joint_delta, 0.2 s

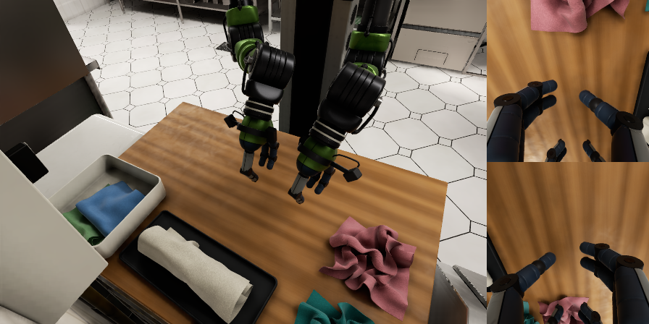R joints -39 24 88 -25 -80 -138, 561 110 92, 2 5 -100, -100 8 -1, 32, tips 0 -25 145, 12 24 147, -12 24 146. L joints 7 10 108 19 -80 160, 576 234 93, 2 -7 -100, 95 -31 4, 30, tips 0 24 145, 12 -23 147, -12 -23 147. Torso joints 686. Base. Camera 961 334 600, -57 -39 -72, -49 87 -7

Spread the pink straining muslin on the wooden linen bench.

R497504494497500503500t500500500i500500500m500500500 L505500498504500496499t500500500i500501500m500500500 B500522500
